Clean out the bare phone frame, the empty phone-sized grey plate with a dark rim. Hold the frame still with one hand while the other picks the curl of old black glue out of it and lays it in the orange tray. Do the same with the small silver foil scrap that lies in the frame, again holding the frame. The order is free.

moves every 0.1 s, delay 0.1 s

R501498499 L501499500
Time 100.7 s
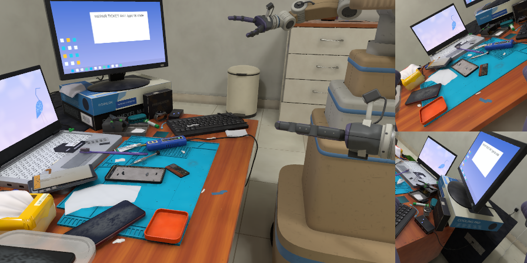C523 R544522577410507457458461582126t500426646i500574647e654501579 L549558387416507553551538577126t500575646i500426647e639499355

L500500500
L498501503499500500500
L494503508497501501500
R500499500 L490506514494502502500
L485509519491503503500
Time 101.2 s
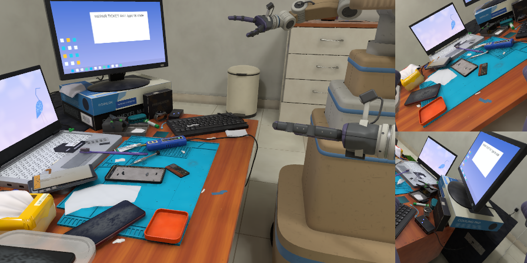C523 R544522577410507457458461582126t500426646i500574647e655501579 L547558389416508553552540576126t500575646i500426647e638500355

L482510525489505503500e484513507
L478511531487506504500e481515509
L474512537484508505500e476516510
L471512542482509505500e472516511
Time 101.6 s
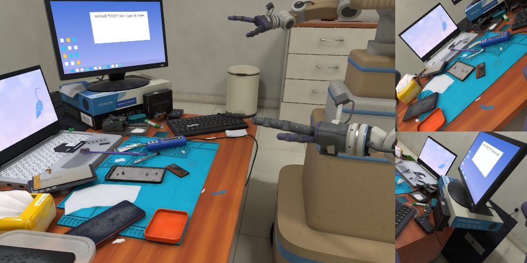C523 R544522577410507457458461582126t500426646i500574647e654500579 L540563399419512557554554565126t500575646i500426647e631505358

L467511547481510505500e468516513
L463509550480511505500e463516516
L460507552479512505500e459515518
L458502554478513505500e455512520
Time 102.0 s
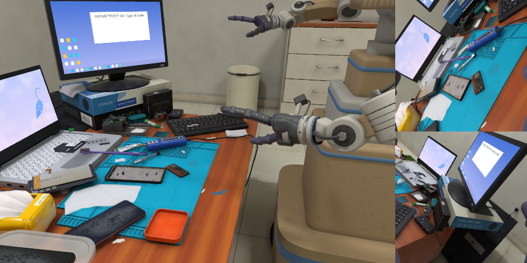C523 R544522577410507457458461582126t500426646i500574647e654500579 L526569419426521564555573540126t500575646i500426647e618512364

L457496555476514506500e452509522
L456490556473517508500e448504524
L456484554470518510500e444499526
L458477549468519512500e443493527
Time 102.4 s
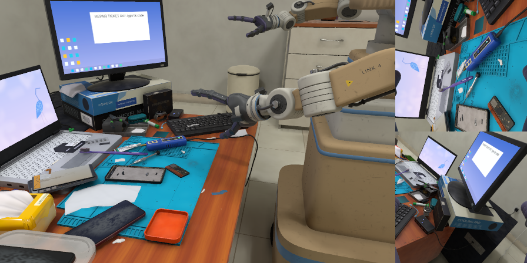C523 R544522577410507457458461582126t500426646i500574647e655501579 L508569443437537568551586501126t500575646i500426647e597517374

L459470543465521515500e441486527
L461464538459526521500e440479526
L470466529455533529500e446475520
L484476518456540534500e458476510
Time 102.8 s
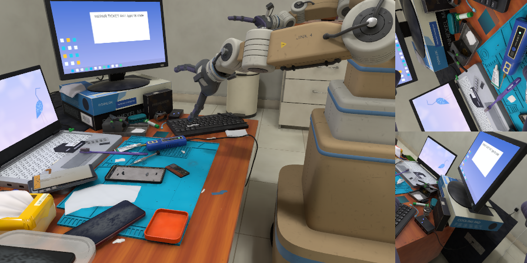C523 R544522577410507457458461582126t500426646i500574647e655500579 L490558462446557562521580444126t500575646i500426647e574511385

L494488509458544535500e468478502
L500497501460546534500e475480497
R501498499 L501502496462545532500
L500504491462545531500e480480495
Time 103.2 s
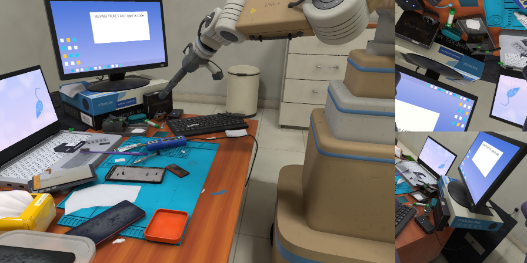C523 R544522577410507457458461582126t500426646i500574647e655501579 L486552467449566556455535418126t500575646i500426647e560502386

L499506486463544529500e483482496
L498506482463544527500e484481495
L496507478465542525500e485481495
L494506475466540523500e487482495
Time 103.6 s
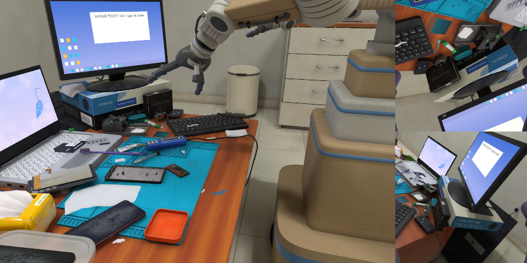C523 R544522577410507457458461582126t500426646i500574647e655501579 L486555463453573549413467464126t500575646i500426647e552495383

L493505472467539521500e488482495
L492503471468536518500e488482495
L490500470469534517500e488481496
L487496469470532516500e488480497
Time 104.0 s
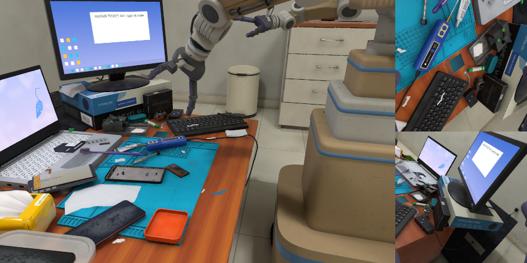C523 R544522577410507457458461582126t500426646i500574647e655500579 L482558451453580537434440545126t500575646i500426647e547487380

L484491468470530514500e489478498
L482488469471526513500e489478500
L480484470473523513500
L480482470475520511500
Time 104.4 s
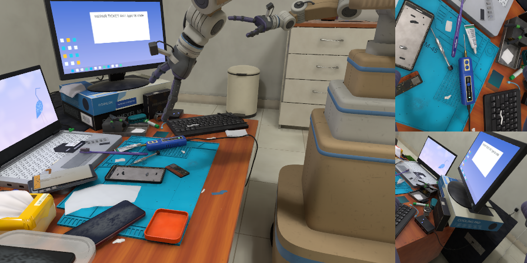C523 R544522577410507457458461582126t500426646i500574647e655500579 L476557439449582525470456585126t500575646i500426647e543478378

L482482473478516509500
L485484477481513507500
L489486482485510505500
L493490487490506503500
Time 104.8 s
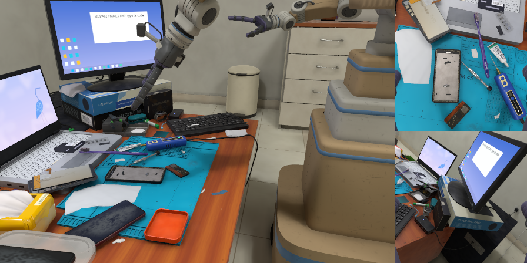C523 R544522577410507457458461582126t500426646i500574647e655500579 L467549426441580510504490599126t500575646i500426647e540470377

L496494493495503502500
L499497497498501501500
hold
hold
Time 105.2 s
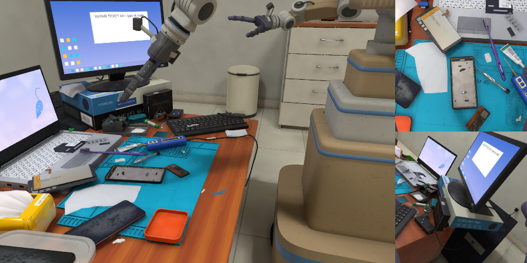C523 R544522577410507457458461582126t500426646i500574647e655500579 L465547422439579506510500600126t500575646i500426647e539468377

hold
hold
hold
L502498499
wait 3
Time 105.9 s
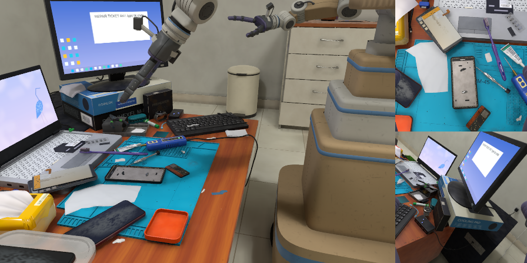C523 R544522577410507457458461582126t500426646i500574647e655500579 L465547422439579506510500600126t500575646i500426647e539468376

R499500492502499502500t500506500i500493500 Lt500493500i500507500
R497502483505498504500t500512500i500488500 Lt500488500i500512500
R494504472508496507500t500511500i500489500 Lt500489500i500512500
R493506465509495509500t500510499i500490499 Lt500491500i500511500
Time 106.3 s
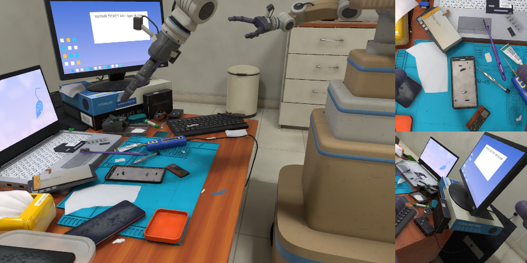C523 R544522574410506456458457580119t500431647i500567647e655501578 L465547422439579506510500600119t500568646i500433647e539468376

R491508459511495510500t500507500i500489500 Lt500493500i500511500
R490509455513494511500t500506500i500489500 Li500511500
R490509453513494511500t500505500i500488500 Lt500495500i500504500
R490510453513494511500t500506500i500489500 Lt500494500i500504500
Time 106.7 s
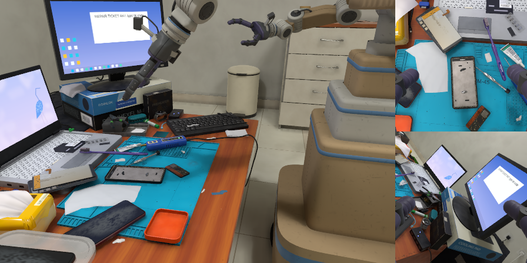C523 R539527555414500449460437566093t500443646i500552647e651506573 L465547422439579506510500600093t500557646i500448647e539468376

R490510453513494511500t500507500i500489500 Lt500501500i500505500
R489510453514493511500t500508500i500488500 Lt500492501i500521499
R489509453514493511500t500508500i500488500 Lt500498500i500501500
R489509453513493511500t500508500i500488500 Lt500496500i500501500
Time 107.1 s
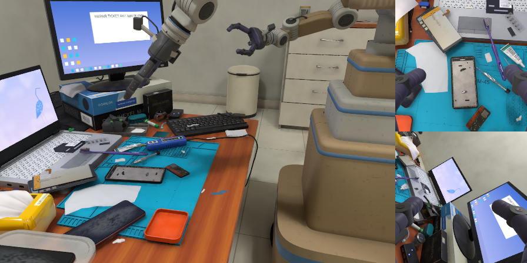C523 R534531535419497441467419549071t500452646i500539647e645510568 L465547422439579506510500600077t500552647i500458647e539468376

R490509453513494511500t500508500i500488500 Lt500500499i500490500
R490509454513494511500t500508500i500488500
R490509455513494511500t500511500i500494500
R489509455513494511500t500512500i500494500
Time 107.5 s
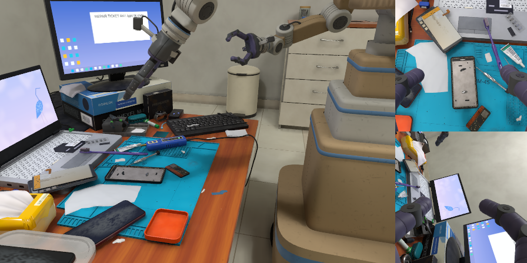C523 R530536515426496433478407530047t500462646i500526647e635512563 L465547422439579506510500600082t500550646i500451647e539468376

R490509454513494511500t500512500
R491508458513494510500t500505500i500498500
R491507462512495508500t500507498i500487496
R492506467510495507500t500505500i500499500
